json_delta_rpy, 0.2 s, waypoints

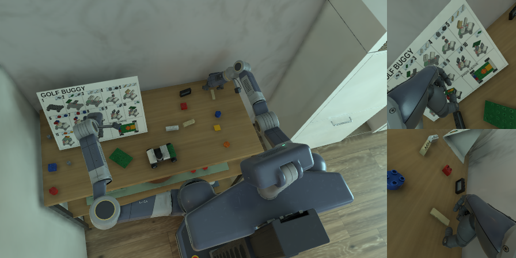R 705 -95 22, 20 -3 -98, 14 99 0, 27, tips 16 18 106, 16 76 107, 6 44 74, -10 40 66, -21 39 60. L 523 501 151, 0 0 -100, -99 12 0, 11, tips 17 -29 107, 18 -65 108, 6 -43 74, -10 -40 66, -22 -39 59. Base. Camera -117 363 1268, 43 -20 -88, -28 -96 9

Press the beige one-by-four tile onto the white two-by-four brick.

{"right": {"position": {"x": -0.2, "y": -0.1, "z": -3.9}, "grip": 0.29, "thumb": {"thumb_x": -0.1, "thumb_y": -0.1, "thumb_z": 0.0}, "index": {"index_x": 0.0, "index_y": 0.1, "index_z": 0.0}, "middle": {"middle_x": -0.3, "middle_y": 0.0, "middle_z": 0.6}, "ring": {"ring_x": -0.1, "ring_y": 0.5, "ring_z": -0.2}, "little": {"little_x": 0.2, "little_y": -0.1, "little_z": -0.1}}, "left": {"thumb": {"thumb_x": -0.1, "thumb_y": 0.0, "thumb_z": 0.0}, "index": {"index_x": 0.0, "index_y": 0.1, "index_z": -0.1}, "middle": {"middle_x": 0.0, "middle_y": -0.1, "middle_z": 0.2}, "ring": {"ring_x": 0.0, "ring_y": -0.1, "ring_z": -0.7}, "little": {"little_x": 0.6, "little_y": 0.0, "little_z": -0.5}}, "base": {"forward": -0.1, "left": 0.0, "turn_left": 0.0}}
